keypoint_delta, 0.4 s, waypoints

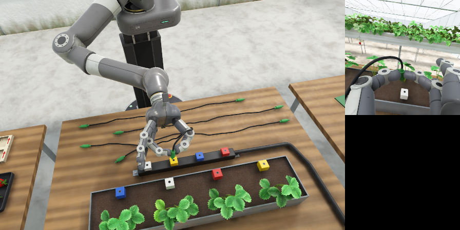R -28 570 320, 22 14 -96, -97 -8 -23, 5, tips 0 -16 157, 30 94 176, 0 12 161, -30 94 176. Base. Camera 1621, -4 78 63, 100 5 0

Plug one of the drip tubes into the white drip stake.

R498539465469502493478508501t500520488i500500500m500468476r500500500 B500500500
